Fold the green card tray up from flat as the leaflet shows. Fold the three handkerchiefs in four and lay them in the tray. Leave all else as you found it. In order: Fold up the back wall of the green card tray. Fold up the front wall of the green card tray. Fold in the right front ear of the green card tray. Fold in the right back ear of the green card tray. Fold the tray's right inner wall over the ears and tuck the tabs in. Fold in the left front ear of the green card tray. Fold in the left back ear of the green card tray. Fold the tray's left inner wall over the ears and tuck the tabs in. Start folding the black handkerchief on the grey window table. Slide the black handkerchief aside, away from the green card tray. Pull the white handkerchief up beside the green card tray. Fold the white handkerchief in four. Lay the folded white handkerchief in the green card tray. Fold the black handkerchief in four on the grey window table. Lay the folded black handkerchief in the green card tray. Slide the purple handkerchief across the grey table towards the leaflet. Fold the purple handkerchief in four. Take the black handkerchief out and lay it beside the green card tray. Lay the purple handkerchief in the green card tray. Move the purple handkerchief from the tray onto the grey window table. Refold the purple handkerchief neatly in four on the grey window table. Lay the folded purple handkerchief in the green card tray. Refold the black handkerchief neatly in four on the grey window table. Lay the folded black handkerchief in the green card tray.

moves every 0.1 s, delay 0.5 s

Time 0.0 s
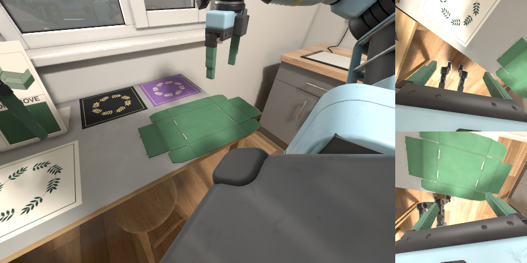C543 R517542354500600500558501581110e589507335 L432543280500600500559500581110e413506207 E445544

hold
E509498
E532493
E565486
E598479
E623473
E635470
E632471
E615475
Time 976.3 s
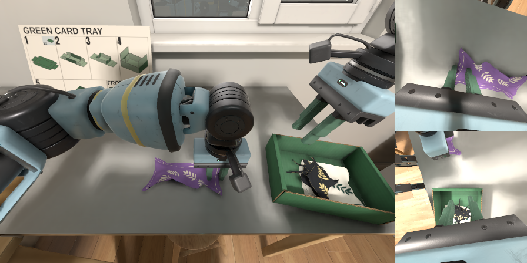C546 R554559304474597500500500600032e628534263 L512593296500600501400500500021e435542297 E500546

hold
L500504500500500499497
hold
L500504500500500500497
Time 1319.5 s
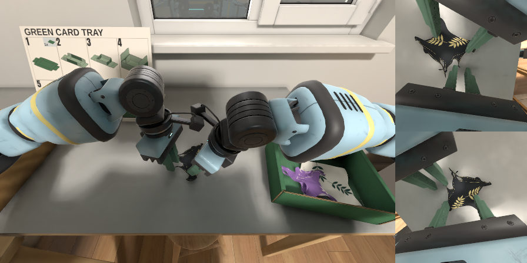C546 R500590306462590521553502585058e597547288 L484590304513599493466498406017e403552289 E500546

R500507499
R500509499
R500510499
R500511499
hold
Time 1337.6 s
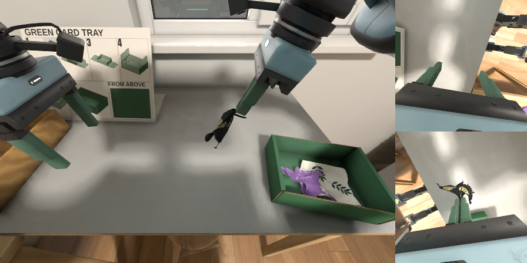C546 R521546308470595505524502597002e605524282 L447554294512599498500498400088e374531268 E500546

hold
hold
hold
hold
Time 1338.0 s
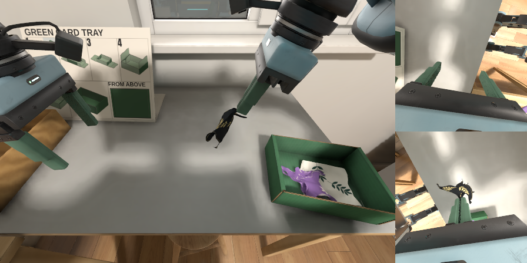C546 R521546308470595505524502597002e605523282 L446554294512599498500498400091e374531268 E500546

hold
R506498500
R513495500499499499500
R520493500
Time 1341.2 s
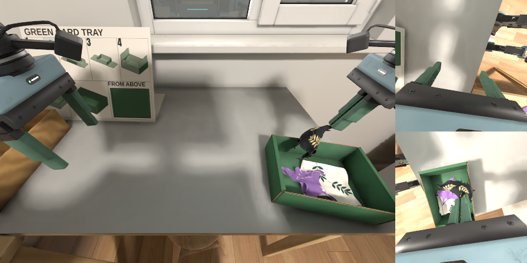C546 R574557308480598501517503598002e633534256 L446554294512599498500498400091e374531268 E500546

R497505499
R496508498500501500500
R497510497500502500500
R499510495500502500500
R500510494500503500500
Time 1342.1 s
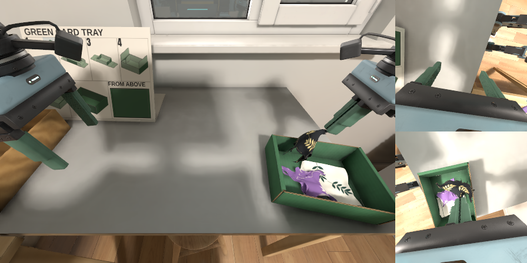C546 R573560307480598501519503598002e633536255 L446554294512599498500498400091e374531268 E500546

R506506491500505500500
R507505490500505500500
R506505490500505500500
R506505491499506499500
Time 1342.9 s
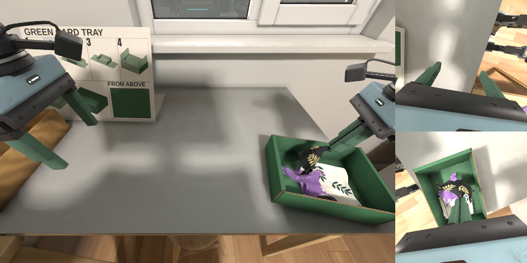C546 R576567300480598504530502595002e638538246 L446554294512599498500498400091e374531268 E500546

R502502497
hold
R500500500
hold
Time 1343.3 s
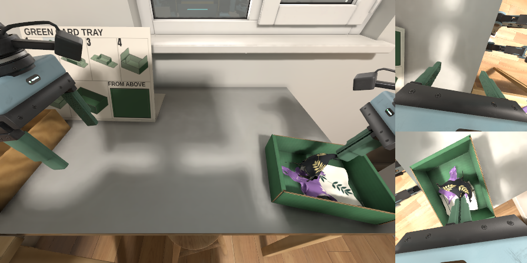C546 R579569297482598505538503593002e640539241 L446554294512599498500498400091e374531268 E500546

hold
hold
hold
hold
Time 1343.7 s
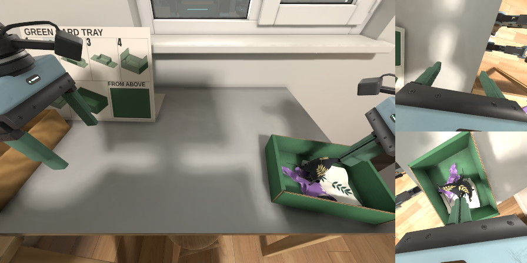C546 R580571295482598506542502591002e641539239 L446554294512599498500498400091e374531268 E500546

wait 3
R502501499499501500500
R503503497499502499500
R505505495500503499500
R507506494500504499500
R507506494500504500500
R507507494500504500500
R507507494499505499500
R506507493499505499500
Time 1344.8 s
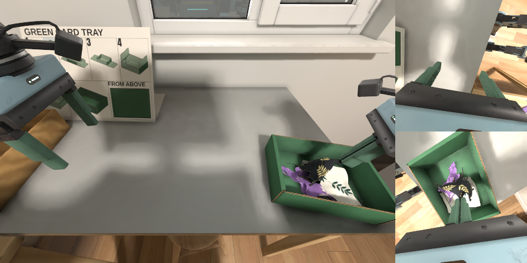C546 R580571294483598505543503590002e641539238 L446554294512599498500498400091e374531268 E500546

R506507493499504499500
R505508493500504499500
R504508493500505499500
R504508493499505499500
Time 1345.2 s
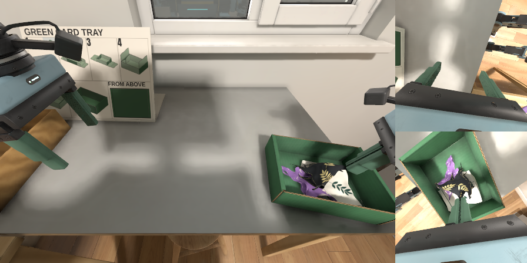C546 R584574291484598506549503587002e643540234 L446554294512599498500498400091e374531268 E500546

R503507493499505499500
R503507492500505499500
R502507492500505499500
R500508492499505500500
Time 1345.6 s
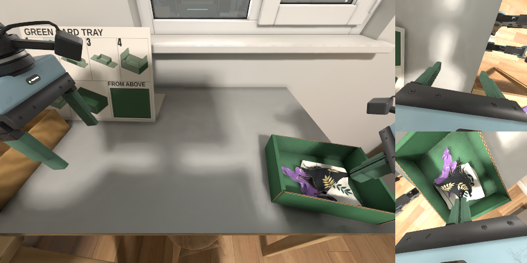C546 R586578288486599506555502584002e644540229 L446554294512599498500498400091e374531268 E500546

R499508493499505500500
R499508493499505499500
R500506494499504499500
R500505495499503499500
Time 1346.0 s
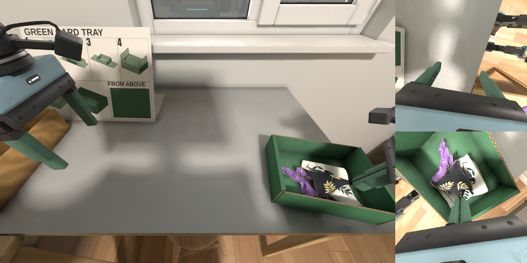C546 R587580285488599507560502580002e645541226 L446554294512599498500498400091e374531268 E500546

hold
hold
hold
hold
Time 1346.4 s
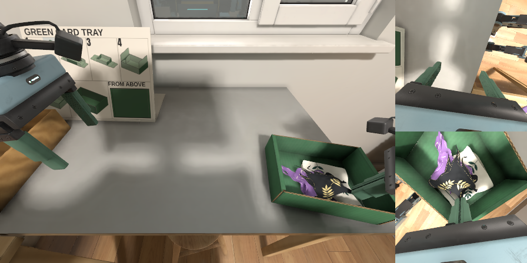C546 R587584282489599506567503574002e645541223 L446554294512599498500498400091e374531268 E500546

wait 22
R500502501
R501504502
R502505502
R502504501
R501503501
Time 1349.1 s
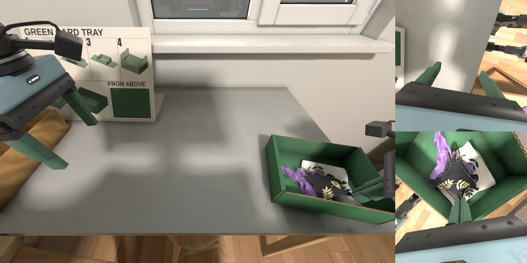C546 R587585281490599506568503573002e645541222 L446554294512599498500498400091e374531268 E500546

hold
hold
hold
R500499500500500500510
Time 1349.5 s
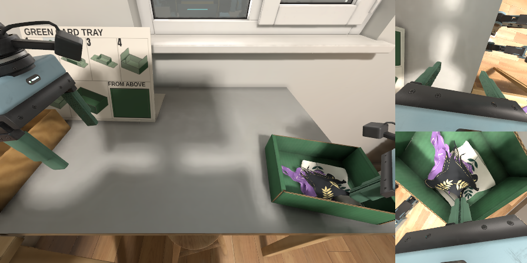C546 R588587282490599506568503573002e645541222 L446554294512599498500498400091e374531268 E500546

R500499500500500500507
R500500500500500500504
hold
R500499500
R500498500
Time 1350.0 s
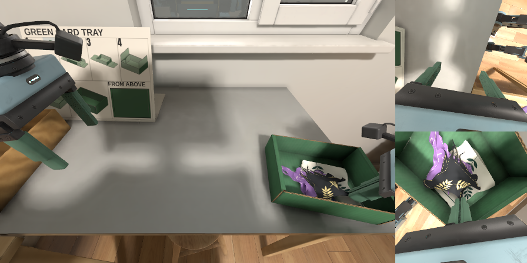C546 R588587282490599506568503573002e645541222 L446554294512599498500498400091e374531268 E500546

R500496500
R500493500
R500488500
R499482500
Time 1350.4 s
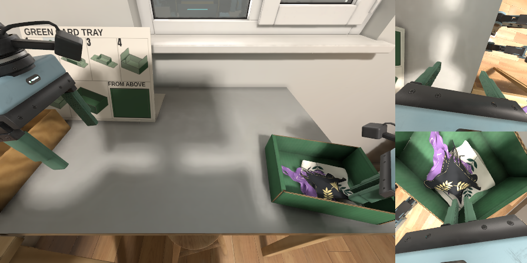C546 R588587282490599506568503573014e645541222 L446554294512599498500498400091e374531268 E500546

R498477501500500500506
R496471504
R493468507500500500515
R489466511e494491528
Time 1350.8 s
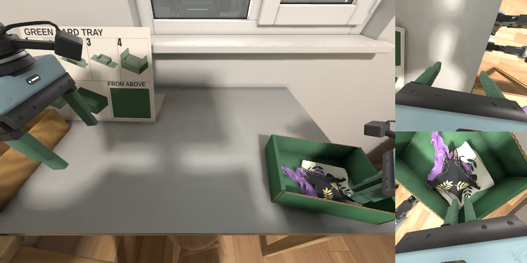C546 R588585282490599506568503573014e645541223 L446554294512599498500498400091e374531268 E500546

R484466514499499499515e490487536 Le500498500
R479468518499498499500e486486542 Le500499501
R476471522499499499511e482487543 Le500501501
R474474523499499499500
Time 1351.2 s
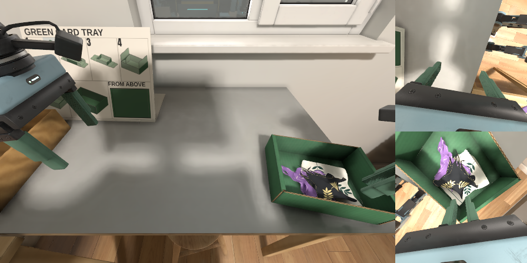C546 R587575283490599506568503573020e644540226 L446554294512599498500498400091e374531268 E500546

R473479523499498499505
R476484520e479487531
R480488517e484485520
R488493511500500500500e490486510
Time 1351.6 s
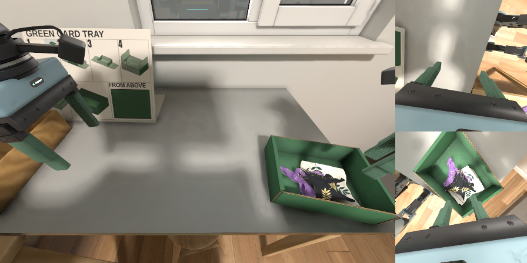C546 R581562289491599505567502574045e640536241 L446555294512599498500498400091e374531268 E500546

R495497505e495492504
R499500501e499499501
hold
hold
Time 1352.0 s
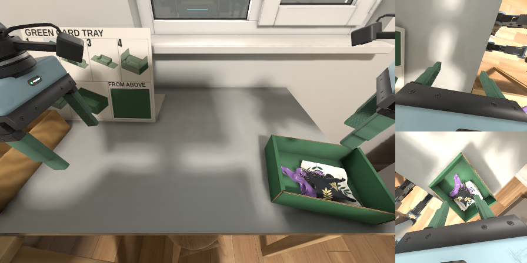C546 R570551298492600503565503576060e631530257 L446554294512599498500498400091e374531268 E500546

R501497496500499500506 L499497497500500501500
R502491491500499499518 L499492493500500502506e500489497
R502486486500498499500 L500487489e498482493
R502482482499497499512 L500484487500500502505e499480493
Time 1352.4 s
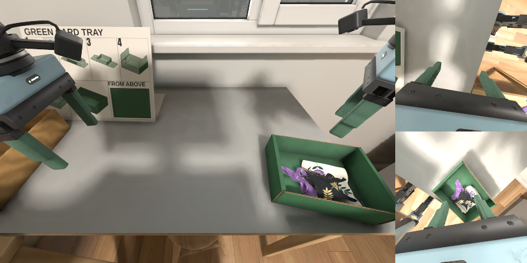C546 R566549301492600503565503576060e629526260 L446554294512599498500498400091e374531268 E500546

R503480481499497499500 L499483486e500483494
R503481481499497499512 L500483485499500502505
R502482481499497500500 L500484485499500502500
R502482482499497500506 L500484486500500503500
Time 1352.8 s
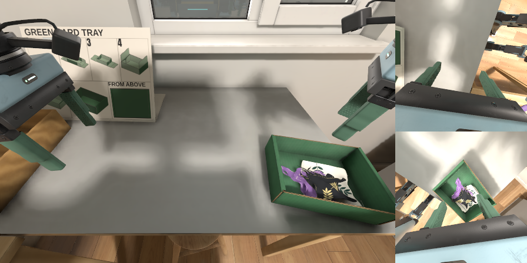C546 R567548299493600503565502576078e629526259 L446553293511599498500498400096e374529268 E500546

R502484485499497499500e501487492 L499486489
R502489489e501488492 L499490492
R501494494e501494495 L499495496
hold
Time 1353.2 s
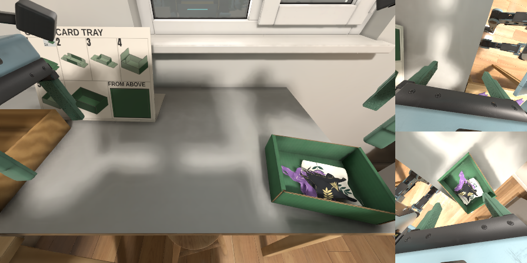C546 R568540291494600502561502579102e630523257 L446545287508600498500498400106e374521265 E500546

hold
hold
hold
hold
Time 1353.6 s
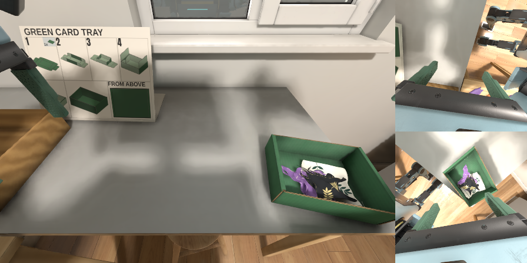C546 R569533285495600501558502581108e630518254 L446539282505600498500498400106e375518265 E500546

hold
hold
hold
hold
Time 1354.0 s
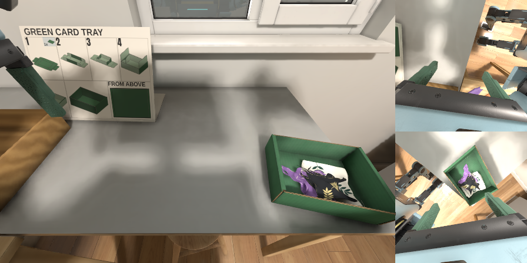C546 R569533284495600500558503581108e630518254 L446539282505600498500498400106e375517265 E500546

hold
hold
hold
hold
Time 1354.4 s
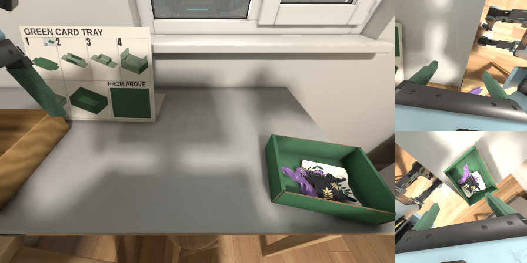C546 R569533284495600500558503581108e630518254 L446539282505600498500498400106e375517265 E500546

hold
hold
hold
hold
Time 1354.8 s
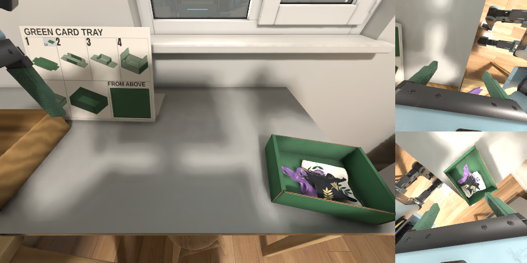C546 R569533284495600500558503581108e630518254 L446539282505600498500498400106e375517265 E500546

done
